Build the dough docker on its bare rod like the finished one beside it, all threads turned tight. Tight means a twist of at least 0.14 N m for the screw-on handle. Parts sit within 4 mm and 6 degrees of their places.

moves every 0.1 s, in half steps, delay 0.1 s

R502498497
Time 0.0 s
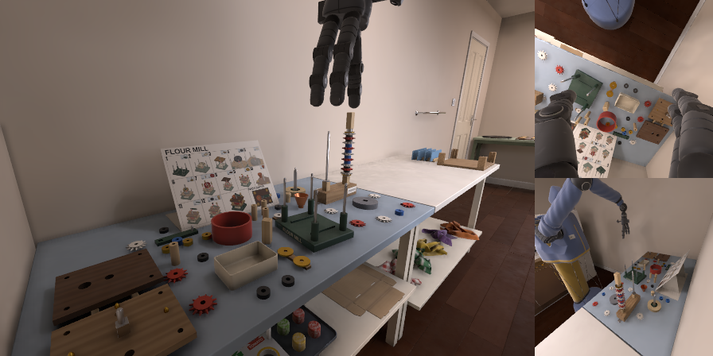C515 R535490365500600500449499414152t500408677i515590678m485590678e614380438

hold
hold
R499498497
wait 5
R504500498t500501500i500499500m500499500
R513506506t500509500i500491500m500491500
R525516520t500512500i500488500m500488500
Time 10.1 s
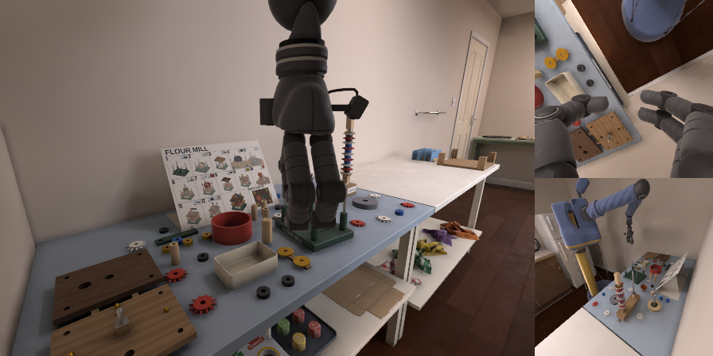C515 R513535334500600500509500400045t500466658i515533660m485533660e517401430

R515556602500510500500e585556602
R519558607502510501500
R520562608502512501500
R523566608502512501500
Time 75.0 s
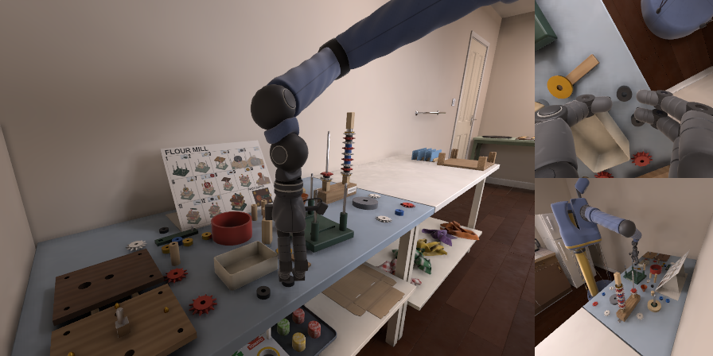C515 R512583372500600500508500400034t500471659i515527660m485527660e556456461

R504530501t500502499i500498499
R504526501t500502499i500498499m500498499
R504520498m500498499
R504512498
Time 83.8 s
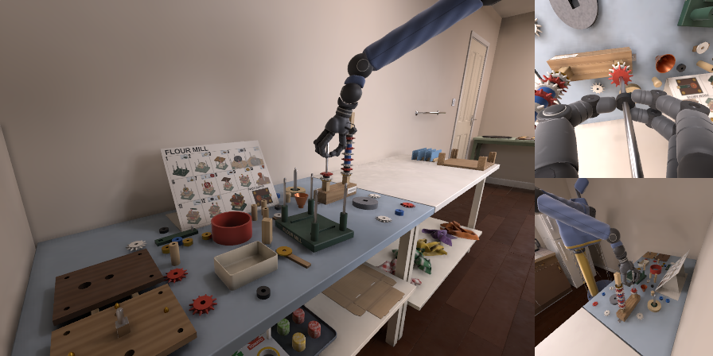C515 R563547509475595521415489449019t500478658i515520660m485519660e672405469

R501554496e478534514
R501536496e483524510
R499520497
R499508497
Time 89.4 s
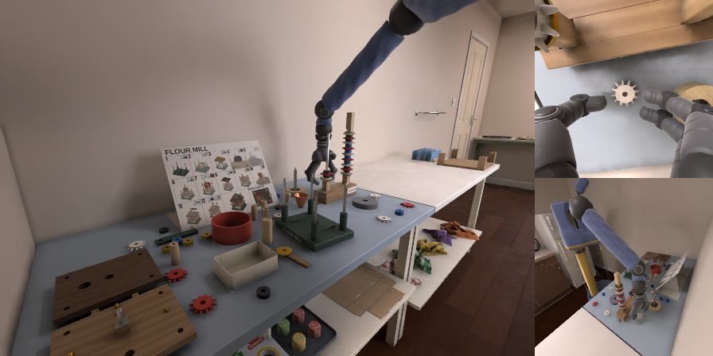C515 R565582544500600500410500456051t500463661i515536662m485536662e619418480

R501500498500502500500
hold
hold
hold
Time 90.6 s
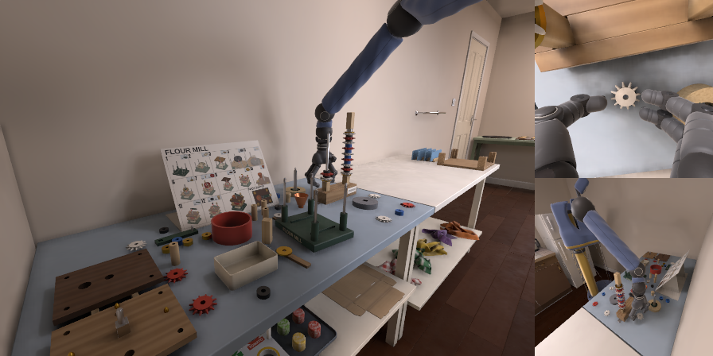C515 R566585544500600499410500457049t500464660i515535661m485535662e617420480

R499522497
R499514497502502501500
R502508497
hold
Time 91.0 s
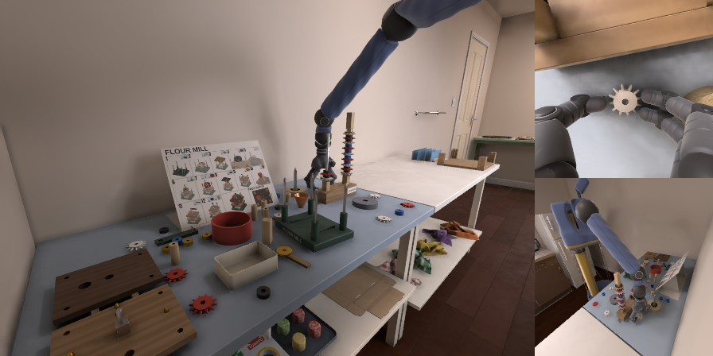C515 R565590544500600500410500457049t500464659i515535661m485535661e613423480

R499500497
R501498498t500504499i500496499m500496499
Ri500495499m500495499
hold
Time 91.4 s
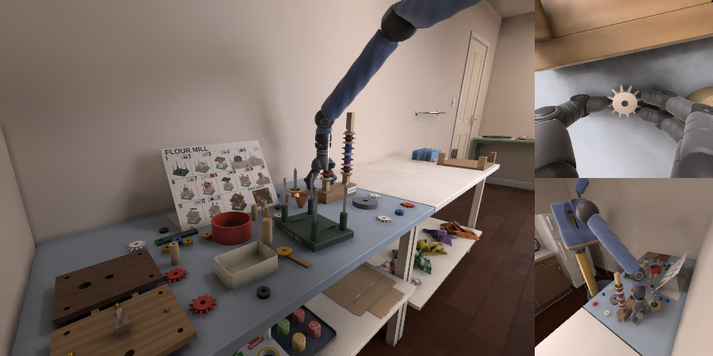C515 R565591544500600500409500458048t500464659i515535661m485534661e613423480

Rt500505500i500494500m500495500
Rt500506500i500495500m500495500
Rt500503499i500498499m500498499
Rt500505498i500496498m500497499
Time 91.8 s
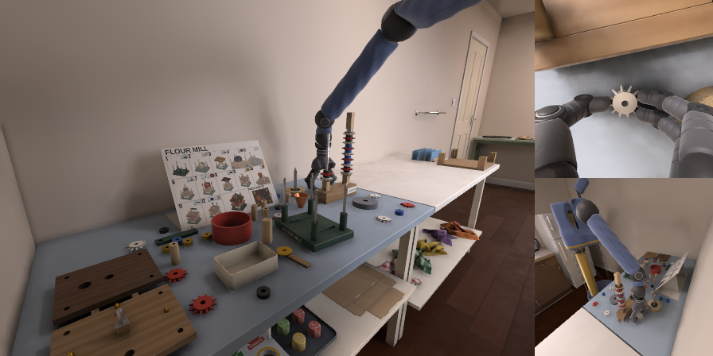C515 R565591544500600500409500458036t500470659i515528660m485528660e613423480

Rt500503499i500498499m500499499
Rt500503499m500498499
hold
hold
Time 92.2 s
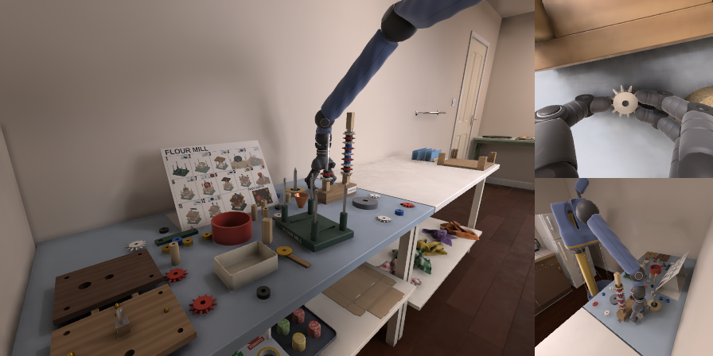C515 R565591544500600500409500458036t500470659i515528660m485528660e613423480

R502494497
hold
R499492497
R499486497
R501466498
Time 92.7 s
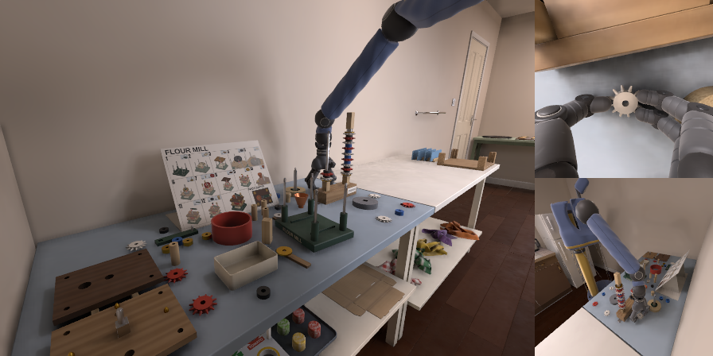C515 R565590544500600500409500458036t500470659i515528660m485528660e613423480

R502444497
R502424497e527478499
R495410497e530478499
R482398495498498499500
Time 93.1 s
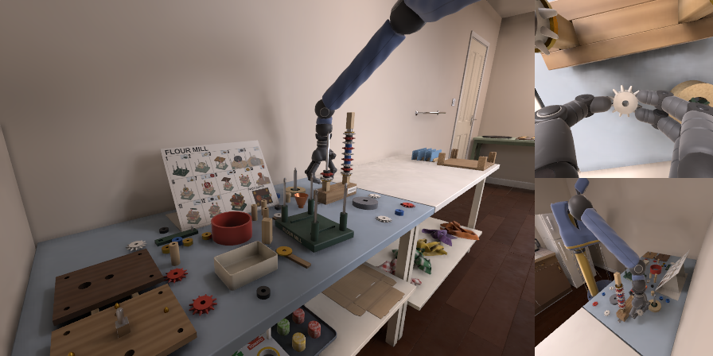C515 R565578544500600501409500458036t500470659i515528660m485528660e620417480

R470390491
R462382484498498499500
R464376478500496500500
R473370469500496500500e523460491
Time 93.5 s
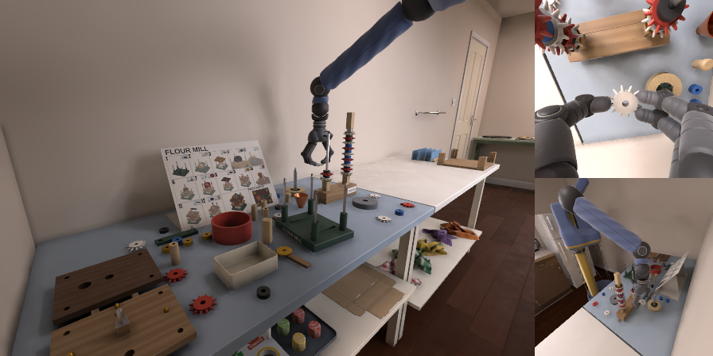C515 R558551542500600501410500456036t500470659i515528660m485528660e630405478

R485370461498496499500e528462490
R496370453497496501500
R501374445497496501500
R510382436498496499500
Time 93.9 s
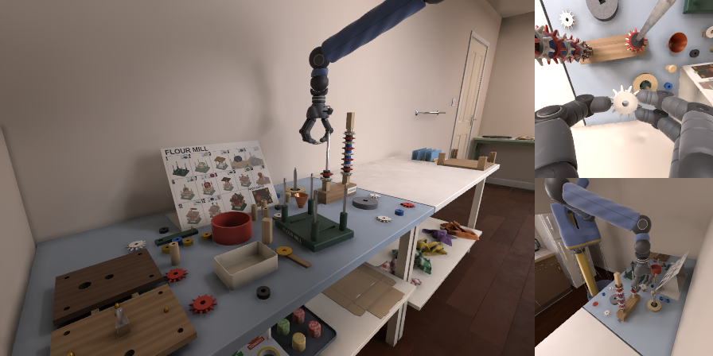C515 R556527534499600501412500453036t500470659i515528660m485528660e638396476

R514392427498496499500
R518410425496496499500
R519428430
R516452445
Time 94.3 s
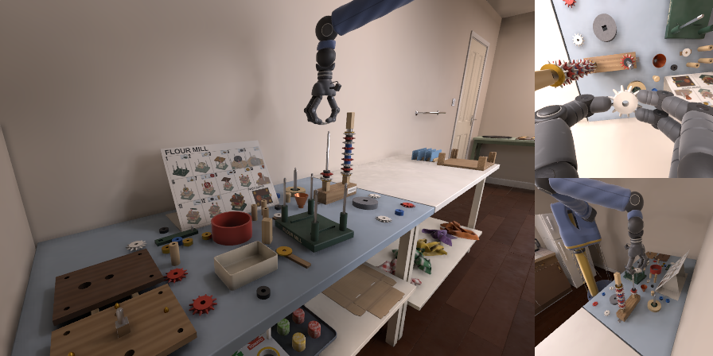C515 R559506519499600501413500451036t500470659i515528660m485528660e650384470

R510472464498500499500e513496495
R506486477e504506501
R504492483
hold
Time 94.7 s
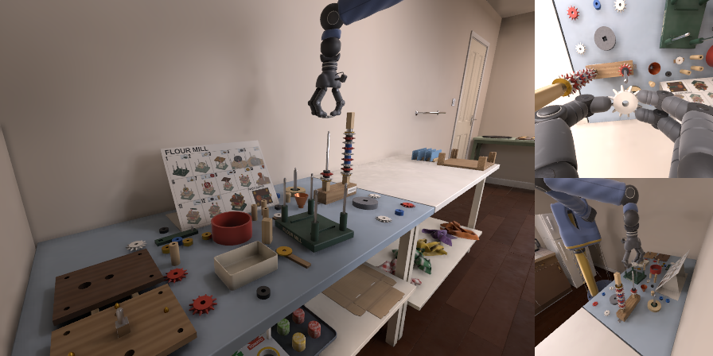C515 R562501513500600501413500451036t500470659i515528660m485528660e656381468

R500494493
hold
hold
hold
hold
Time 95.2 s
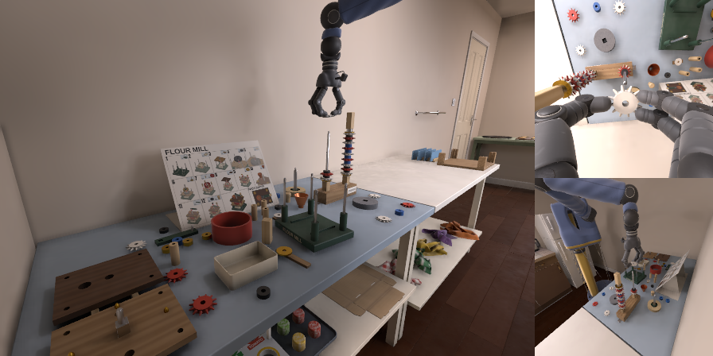C515 R562500512500600500413500451036t500470659i515528660m485528660e657381467

hold
R499498497
hold
R499498497
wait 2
R502514494
R503530488
R505542486502500501500
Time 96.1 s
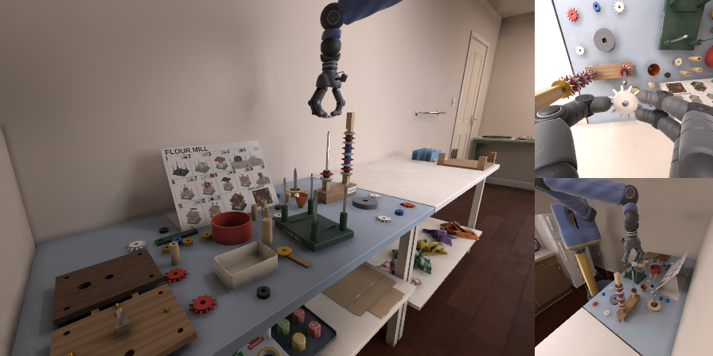C515 R562503511500600500413500451036t500470659i515528660m485528660e656382468

R507544486
R506540487502498501500
R504532491
R502528494502500501500
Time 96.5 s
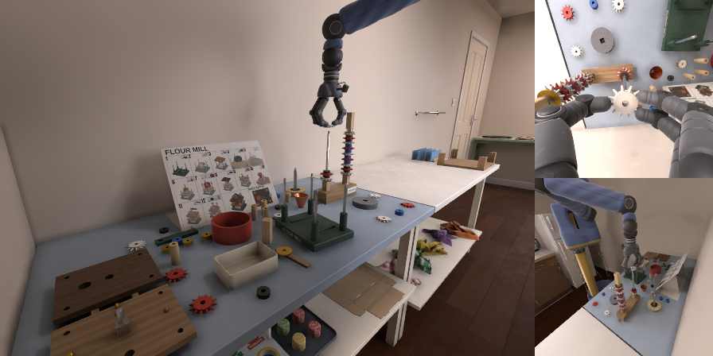C515 R563511509500600501413500450036t500470659i515528660m485528660e657384468

R501524496
R499520497
R499516497
R501516498
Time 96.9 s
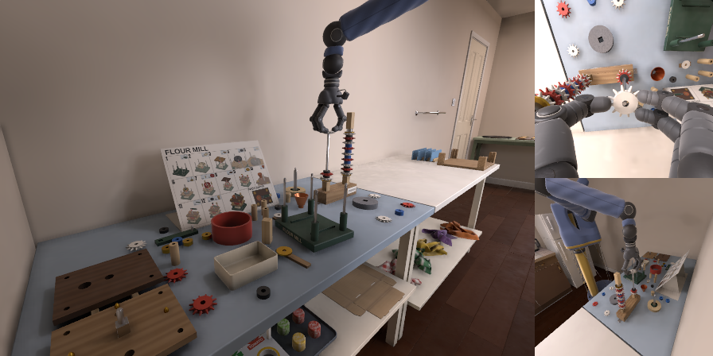C515 R563517509499600501413500450036t500470658i515528659m485529659e656386469

R501520498501500503500
R501520498509500511500e531520497
R502504497520500521500e569516484
R507496493525500527500
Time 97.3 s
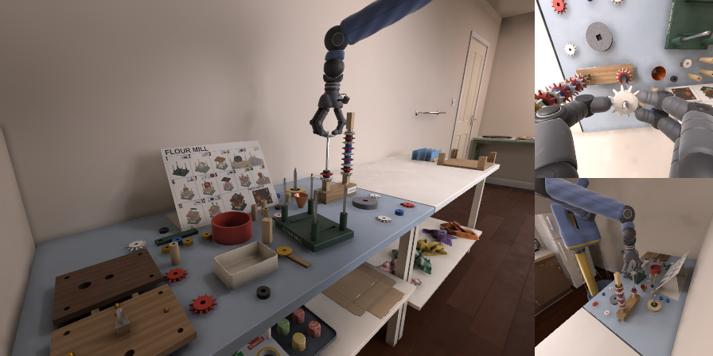C515 R563521509496600504413498450036t500470658i515528660m485529660e659388469

R506494492526500530500
R502496494526500530500
R501502496522500527500i500497499
R499512497507500512500t500503499m500499500
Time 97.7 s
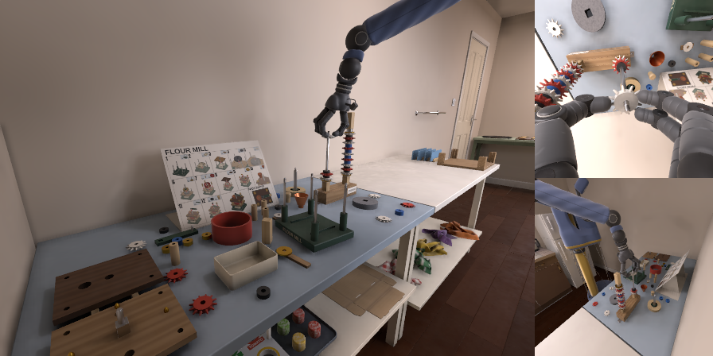C515 R563521509477595521414491449035t500470659i515529660m485527659e677390463

R498526499492500497500
R494550501491498492500
R496568499e469536525
R499578497500500500500e477546523
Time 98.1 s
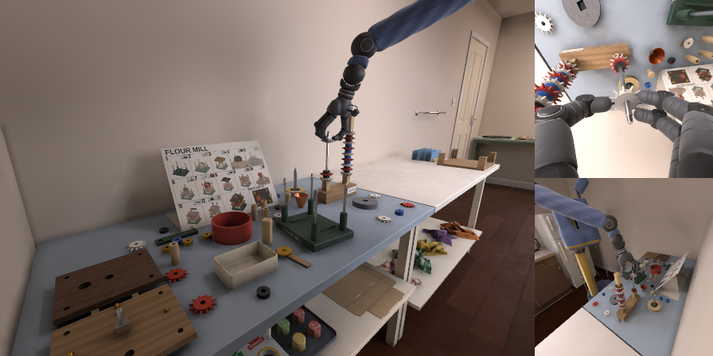C515 R563527509474594521415488449035t500471659i515529660m485526659e677393464

R502582497e474550524
R502580494
R499574494
R499554497
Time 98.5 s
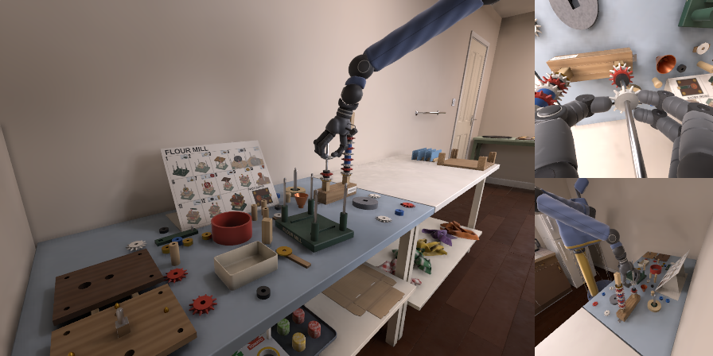C515 R563545509474595520415488449035t500471659i515529660m485526659e673402468

R498536499
R499518497
R499506497t500502499i500497499
Rt500501500i500499500
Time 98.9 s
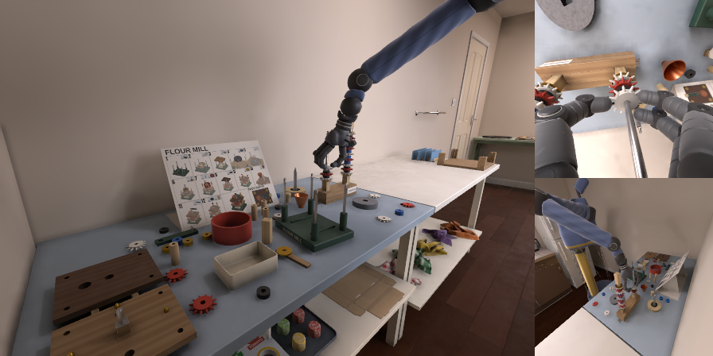C515 R563554509474594521415488449035t500471659i515529660m485526659e670406470

R499498497t500499500i500501500m500501500
Rt500497500i500502500m500502500
Rt500496500i500504500m500504500
Rt500495500i500505501m500505500
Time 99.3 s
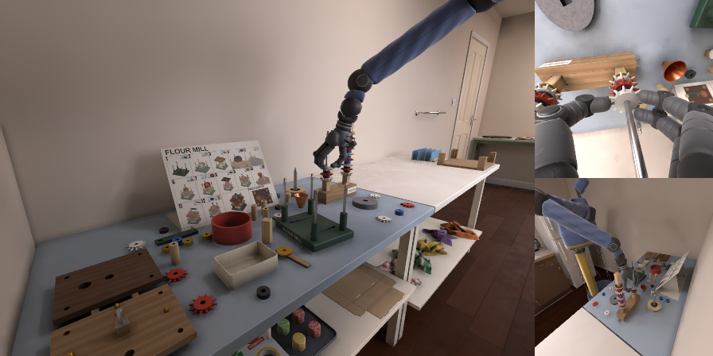C515 R563555509474594521415488449036t500469659i515530660m485527659e670406470

Rt500491506i500507505m500509506
Rt500491506m500508506
Rt500495505
Rt500500501
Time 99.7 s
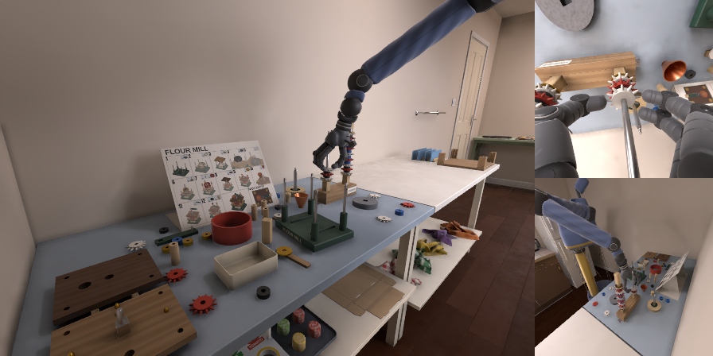C515 R563555509474594521415488449053t500460663i515537664m485535664e670406470

hold
hold
hold
hold
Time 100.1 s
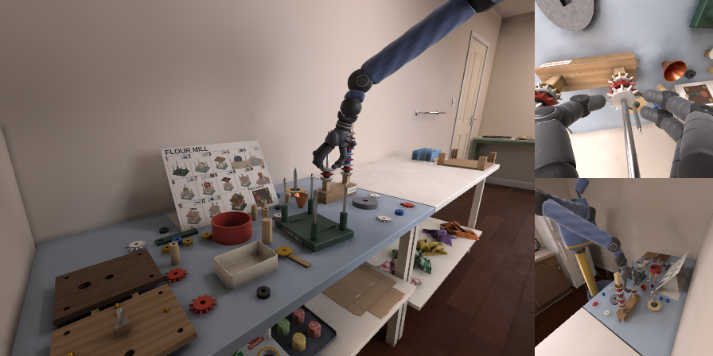C515 R563555509474594521415488449055t500460665i515538665m485537665e670406470

R503486492
R510476482e513500495
R522480461
R533490440t500502497i500496495m500496495
